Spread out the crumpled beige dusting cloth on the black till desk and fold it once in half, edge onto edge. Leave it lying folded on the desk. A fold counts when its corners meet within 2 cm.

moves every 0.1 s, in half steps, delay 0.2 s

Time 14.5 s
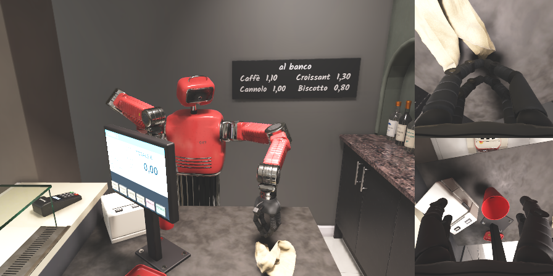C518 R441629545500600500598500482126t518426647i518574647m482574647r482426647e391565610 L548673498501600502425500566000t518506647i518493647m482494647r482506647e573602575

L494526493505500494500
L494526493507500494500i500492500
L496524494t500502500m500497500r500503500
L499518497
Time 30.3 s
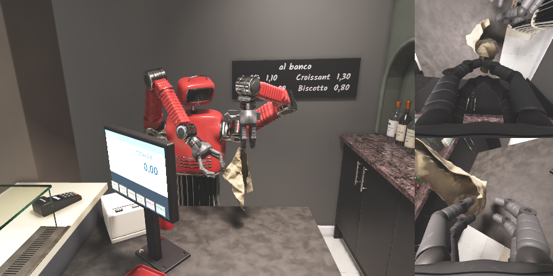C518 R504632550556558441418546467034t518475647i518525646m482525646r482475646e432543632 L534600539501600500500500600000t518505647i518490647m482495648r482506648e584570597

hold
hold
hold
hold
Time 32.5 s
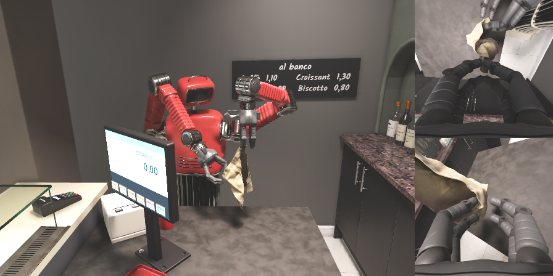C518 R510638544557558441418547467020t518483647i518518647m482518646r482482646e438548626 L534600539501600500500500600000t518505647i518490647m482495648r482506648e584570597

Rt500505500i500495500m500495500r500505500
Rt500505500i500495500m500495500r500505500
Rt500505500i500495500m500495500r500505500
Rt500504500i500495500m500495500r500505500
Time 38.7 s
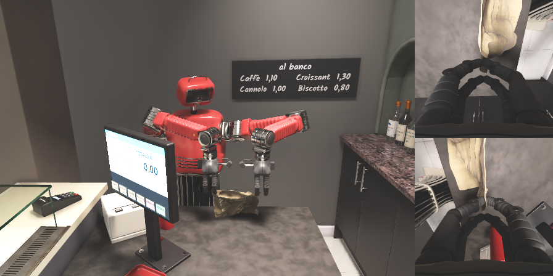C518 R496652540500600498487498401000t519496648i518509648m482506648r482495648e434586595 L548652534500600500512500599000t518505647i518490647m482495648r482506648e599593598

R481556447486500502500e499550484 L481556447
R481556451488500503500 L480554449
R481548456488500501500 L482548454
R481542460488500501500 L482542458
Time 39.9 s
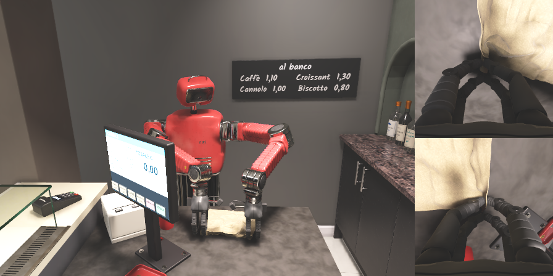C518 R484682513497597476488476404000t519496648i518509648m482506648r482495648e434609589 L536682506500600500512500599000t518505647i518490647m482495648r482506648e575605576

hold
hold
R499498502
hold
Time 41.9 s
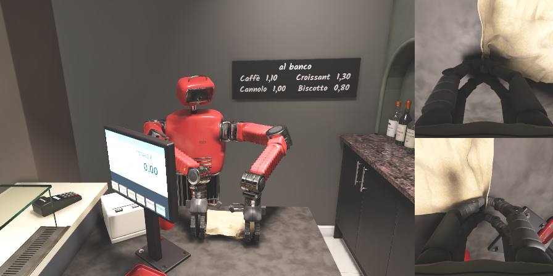C518 R483683511497597474488474404000t519496648i518510648m482506648r482495648e434610589 L535683504500600499512501599000t518505647i518490647m482495648r482506648e574605575

hold
hold
hold
hold
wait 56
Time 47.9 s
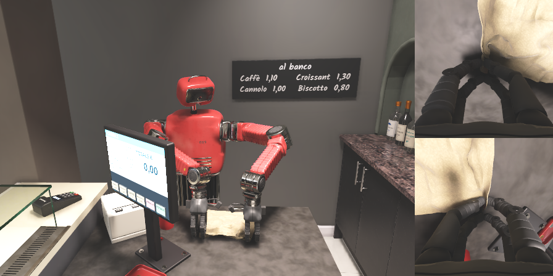C518 R483683511497597474488474404000t519496648i518510649m482506648r482495648e434610589 L535683504500600499512501599000t518505647i518490647m482495648r482506648e574605575

hold
hold
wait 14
R501484507503500499500 L502484505i500514494m500515492r500485492
R501470512505500498500 L504470511t500491496i500513495m500514493r500486493
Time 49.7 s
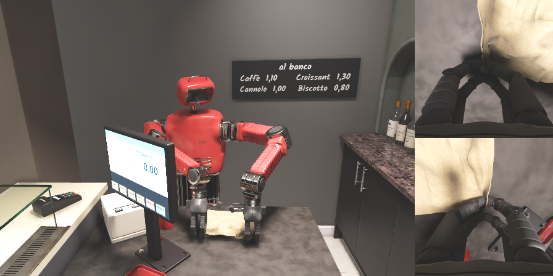C518 R483683511497597474488474404000t519496648i518510649m482506648r482495648e434610589 L535683504500600499512501599000t518505647i518490647m482495648r482506648e574605575

R503450521509502500500 L506452520i500512495
R508436530512502499500 L511440529500498500500m500513494r500487494
R512426541514500498500 L514430537497496501500t500492496i500511495e537462530
R510428549514500498500 L517430543497496501500e542462537
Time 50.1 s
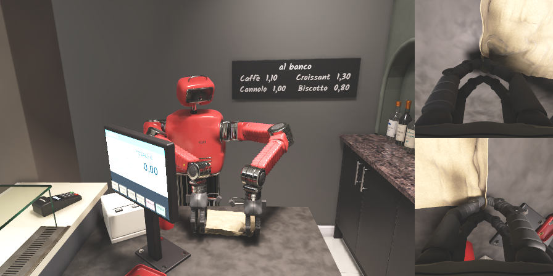C518 R484676514497598479487479403000t519496648i518510649m482506648r482495648e433607589 L536676507500600499512501599000t518505647i518490647m482495648r482506648e576603576

R512430556513500500500 L518432552495494502500i500511496r500488495e549466542
R513434561512500499500 L520436558493490501500m500512495
R518446570504500500500e472444513 L521448565488488501500t500492497
R517466576497500501500e468440516 L520466571487486500500
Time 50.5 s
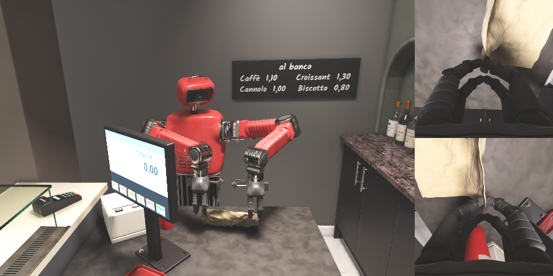C518 R486661525498599489487489401000t519496648i518510649m482506648r482495648e431598590 L539662516499600496508505600000t518506647i518490647m482495648r482506648e585595584

R517484578490500502500e465442519 L518484575485484500500
R515502577484500501500e469448519 L517502576483482499500
R512520574484500501500 L515520573483482499500
R512534565486500502500 L513532563485484500500
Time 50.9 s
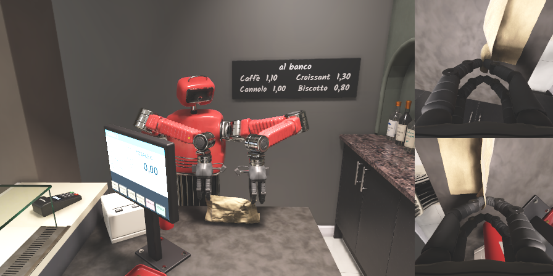C518 R490656539498599486487486402000t519496648i518510649m482506648r482495648e424586593 L543656529500599486499514599000t518505647i518490647m482494648r482506648e599593597

R511544553487500500500 L509542553487486499500
R509550548487500500500 L509546548487486499500e526544525
R505548537488500501500 L507548538490488498500
R506550529490500502500 L504548529490490498500
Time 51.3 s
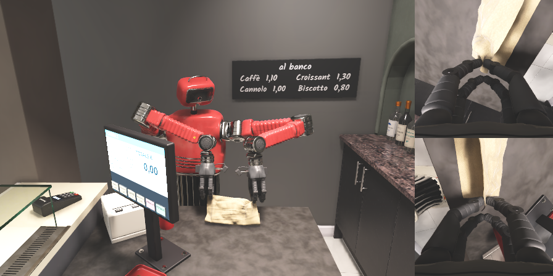C518 R492664553497596473487473405000t519496648i518510649m482506648r482495648e422579596 L546664543504596474486527595000t518505647i518490647m482494648r482506648e609600607

R504548520493500501500e524506500 L502544519492492498500
R503540512496500500500 L500538513
R500532509 L502532510497498501500
R501524507 L501524507
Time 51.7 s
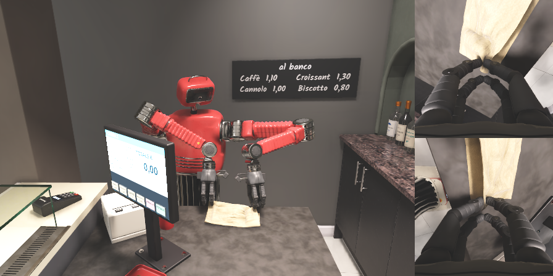C518 R493674558496594467487467407000t519496648i518510649m482506648r482495648e426579597 L547674548507594468480533592000t518505647i518490647m482494648r482506648e612606610

R500512504 L500512504e504514502
hold
hold
R500496500
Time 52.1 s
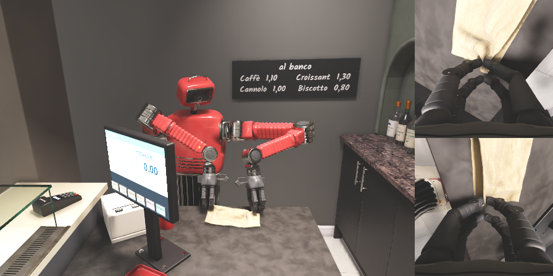C518 R493679559496594467488466407000t519496648i518510649m482506648r482495648e428581596 L547679549507594467479534592000t518505647i518490647m482494648r482506648e612609611

hold
hold
hold
hold
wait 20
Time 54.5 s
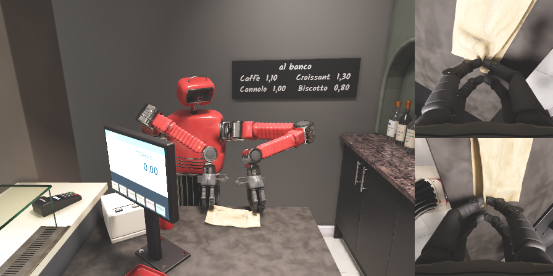C518 R493679559496594467488466407000t519496648i518510649m482506648r482495648e427581596 L547679549507594467480534592000t518505647i518490647m482494648r482506648e613610611

hold
hold
hold
hold
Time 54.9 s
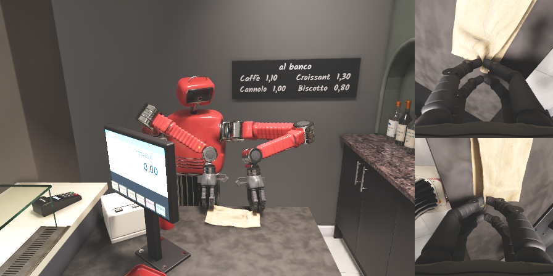C518 R493679559496594467488466407000t519496648i518510649m482506648r482495648e427581596 L547679549507594467480534592000t518505647i518490647m482494648r482506648e613610611

hold
hold
hold
hold
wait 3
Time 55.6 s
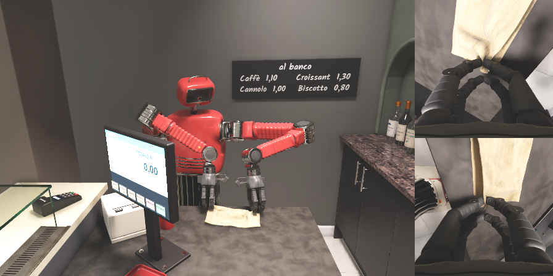C518 R493679559496594467488466407000t519496648i518510649m482506648r482495648e427581596 L547679549507594467480534592000t518505647i518490647m482494648r482506648e613610611

hold
hold
hold
hold
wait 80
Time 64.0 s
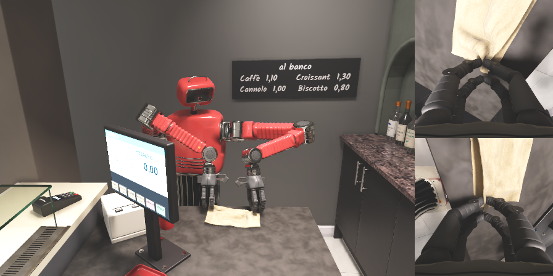C518 R493679559496594467488466407000t519496648i518510649m482506648r482495648e427581596 L547679549507594467480534592000t518505647i518490647m482494648r482506648e613610611

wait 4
R499504502 L503504503
R499510502497500501500e499514493 L506512505
R499514502e494522489 L506516505500498500500
R499512502e496522489 L506514505i500510496
R500506500t499504497i500490495m500494496r500506496e496514494 Lt500497497i500507497m500507496r500493496
R500500500t499495499i500499497m500503498r500497498 Lt500505499i500499499m500497498r500503498
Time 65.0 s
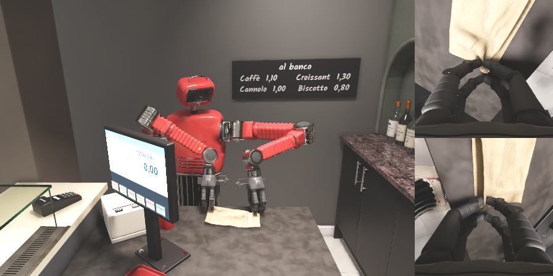C518 R493681559496594466488465407000t519496648i518510649m482506648r482495648e427584595 L548681550507594467479534592000t518505647i518490647m482494648r482506648e613610611

Rt499489499i500505498m500509499r500490499 Lt500510500i500494500m500490499r500509499
Rt500488500i500507499m500509500 Lt500509500i500493500r500509499
Rt500492500i500507500
Rt500497500i500503500 Lr500504500
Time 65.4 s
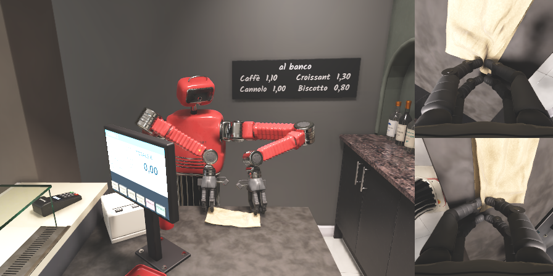C518 R493682559495594466488465407003t518491647i518510647m482509646r482492646e427585594 L549682550507594467479534592005t518510647i518489646m482492646r482509646e613611612

Ri500501500
Rr500499500
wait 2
R500488504 L501488503
R501476507500498500500t500499500i500502500m500502500r500498500 L502478505t500501500i500498500m500498500r500502500
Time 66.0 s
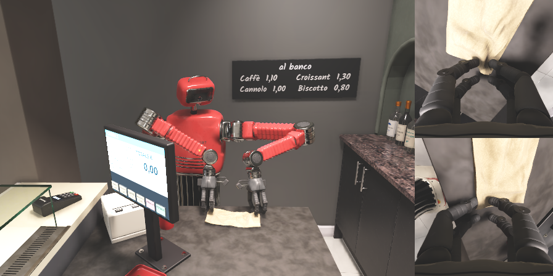C518 R493682559495594466488465407017t518483647i518516647m482516647r482484647e427585594 L549682550507594467479534592016t518516647i518484647m482485647r482516646e613611612

R498464508502498501500t500495500i500505500m500506500r500495500 L506464507500502500500t500505500i500495500m500494500r500505500
R493454510504500500500t500492500i500509500m500509500r500492500 L510454507503504499500t500508500i500492500m500491500r500508500
R480444510510500498500t500490500i500511500m500511500r500489500 L522442504509506500500t500510500i500490500m500489500r500510500
R465436508516500499500t500489500i500512500m500511500r500488500 L534438498514506502500t500511500i500489500m500489500r500512500
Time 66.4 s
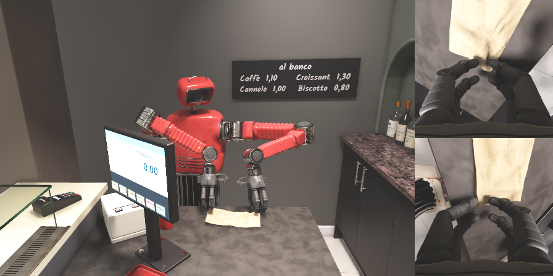C518 R493678560496594466489466407020t518482647i518518647m482517647r482482647e425583595 L549679551507594467479534592019t518518647i518482647m482483647r482518646e614611613

R460436506519500498500t500489500i500512500m500512500r500488500e443480509 L540436494518508504500t500511500i500488500m500488500r500512500
R461440504519500498500t500490500i500511500m500511500r500489500e447484509 L543440493518510504500t500511500i500488500m500489500r500512500
R471456504514500498500e460492506 L532456497513508501500i500492500r500508500
R480472504509500500500e477498502 L521472498509504500500
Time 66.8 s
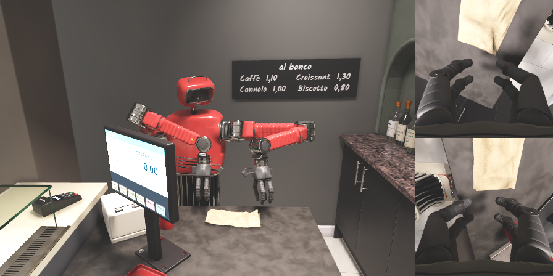C518 R487666562497597476488475404046t518469647i518531647m482530647r482469647e415579596 L556666551504597476484525595045t518531647i518470647m482470647r482530647e616610618

R492486503e490498502 L509486500
R497494501502500501500e499498502
hold
hold
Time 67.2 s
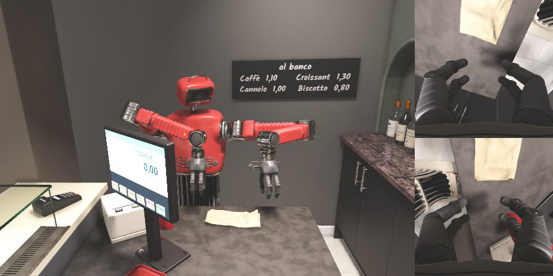C518 R482660562498598483488482402059t518463647i518538647m482537647r482462647e409578597 L560660550503598483487518598059t518538647i518463647m482463647r482538647e616609619

L496504500503500499500t500498500i500502500m500502500r500498500
L490510498505500498500t500495500i500505500m500505500r500495500
L486516498507498499500t500495500
L484518497509498500500t500495500i500505500m500505500r500495500
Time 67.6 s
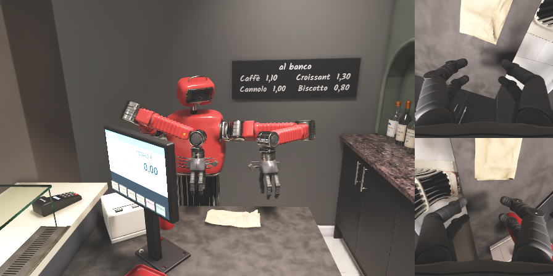C518 R482660562498599483488483402059t518463647i518538647m482538647r482462647e409577597 L560660550503599483487517598059t518538647i518463647m482463647r482538646e616609618

L483518499510500498500t500495500i500505500m500506500r500495500
L483518499508500497500t500495500i500505500m500506500r500495500
L484518497508500497500t500494500i500505500m500506500r500495500
L484518497509500500500t500494500i500505500m500506500r500495500
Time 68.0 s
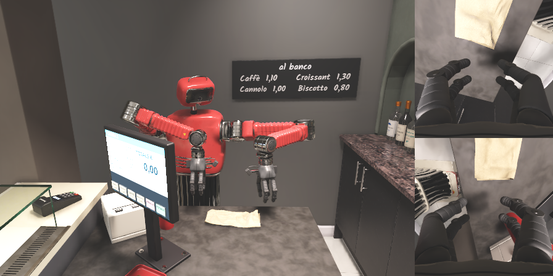C518 R482660562498599483488483402059t518463647i518538647m482538647r482462647e409577597 L557664550504599489487512598049t518532647i518468647m482468647r482533647e613607613

L483518499509500500500t500494500i500505500m500506500r500495500
L483518499508500497500t500494500i500505500m500506500r500495500e481488474
L486518498508500497500t500494500i500505500m500506500r500495500e484490477
L489518499t500494500i500505500m500506500r500495500e486492483
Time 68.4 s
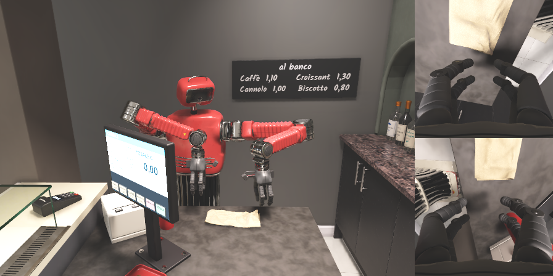C518 R482660562498599483488483402059t518463647i518538647m482538647r482462647e409577597 L553669549505600496487505599034t518524647i518474647m482476647r482526647e610606607

L495518502504498500500t500494500i500505500m500506500r500495500e493500490
L497514503t500494500i500505500m500506500r500495500
L499514502t500494500i500505500m500506500r500495500
L501514503t500494500i500505500m500506500r500495500
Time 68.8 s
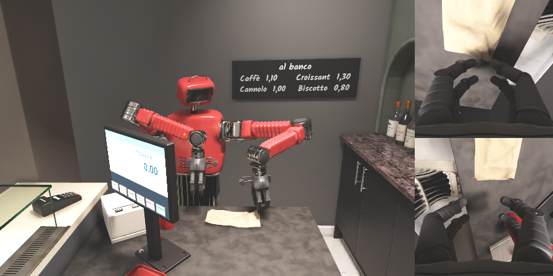C518 R482660562498599483488483402059t518463647i518538647m482538647r482462647e409577597 L551674549507600501486500599021t518517647i518480647m482483647r482520647e607604603

L505516504t500494500i500505500m500506500r500495500
L506518505t500494500i500505500m500506499r500495500
L506518505t500495500i500505500m500507499r500495500
L506518507t500496500i500505500r500495500
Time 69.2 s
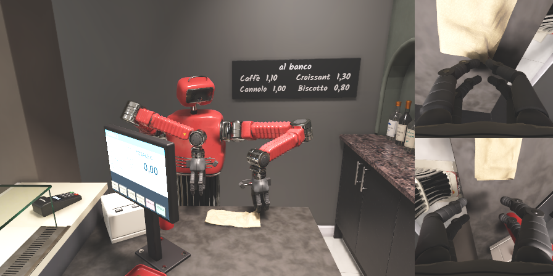C518 R482660562498599483488483402059t518463647i518538647m482538647r482462647e409577597 L551677549507600501486500599007t518509647i518486647m482489647r482515647e607605603

L506516507t500494500i500506500m500505500r500495500
L505514504i500506500m500505500r500495500
L504508502t500496499i500507499r500494500
Li500509498r500493499
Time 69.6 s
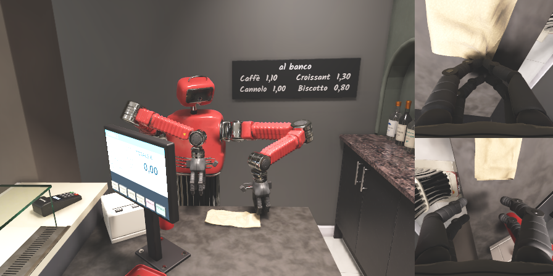C518 R482660562498599483488483402059t518463647i518538647m482538647r482462647e409577597 L552681550507600501486500599000t518504647i518490647m482495647r482510647e608607604

Lr500492499
Lt500495498i500507497m500506497r500493497
L499496502t500490496i500513494m500513494r500487494
L501488503t500486493i500519490m500519490r500481490
L501476503t500485492i500521489m500521489r500480489
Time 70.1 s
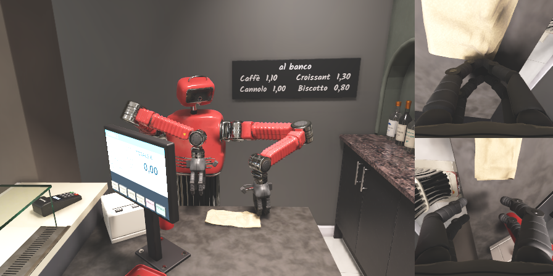C518 R482660562498599483488483402059t518463647i518538647m482538647r482462647e409577597 L553683550507600501486500599000t518504648i518492648m482495648r482508649e608608604

L503462503500502500500
L505454503499502502500m500520489r500481490
L515446500498500504500t500495496i500511494m500510494r500490494
L524438500499500506500t500513499i500494498m500491498r500508498
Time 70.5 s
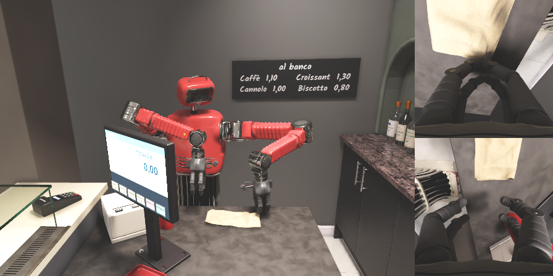C518 R482660562498599483488483402059t518463647i518538647m482538647r482462647e409577597 L553679550507600501487500599000t518502648i518492648m482496648r482507648e609607605

L530434501499500506500t500520499i500481499m500477499r500519499
L532440502499500506500i500480500m500477500r500520500e515492529
L526452501499500506500t500515500e511494523
L517470501
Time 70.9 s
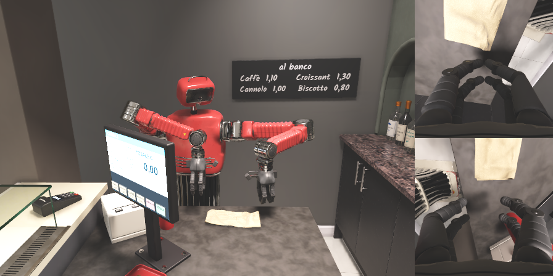C518 R482660562498599483488483402059t518463647i518538647m482538647r482462647e409577597 L557667550503600500487500599009t518513647i518488646m482489646r482513646e612607610

L508486502
L502494501
hold
hold
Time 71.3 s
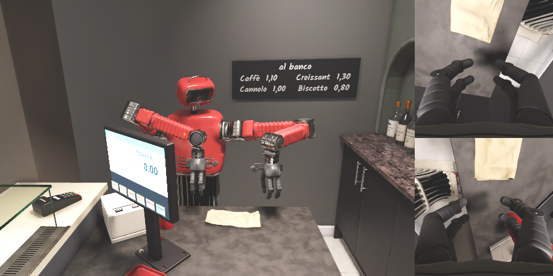C518 R482660562498599483488483402059t518463647i518538647m482538647r482462647e409577597 L561660550500600500487500599039t518528647i518473647m482473647r482528647e614606613

hold
hold
hold
hold
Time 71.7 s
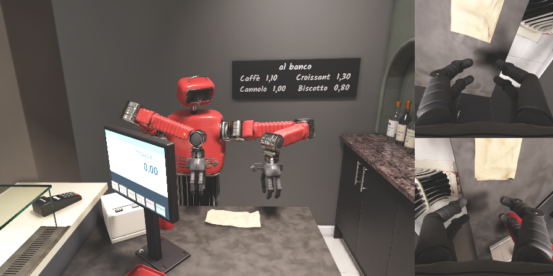C518 R482660562498599483488483402059t518463647i518538647m482538647r482462647e409577597 L561660550500600500487500599040t518528647i518472647m482472647r482528647e613606613

hold
hold
hold
hold
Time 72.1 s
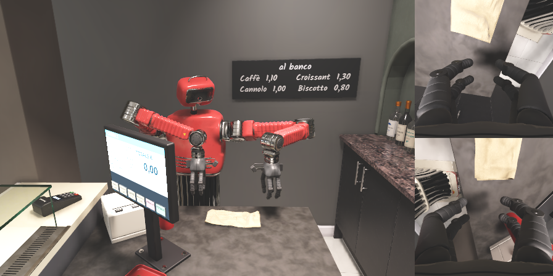C518 R482660562498599483488483402059t518463647i518538647m482538647r482462647e409577597 L561660550500600500487500599040t518528647i518472647m482472647r482528647e613606613

done
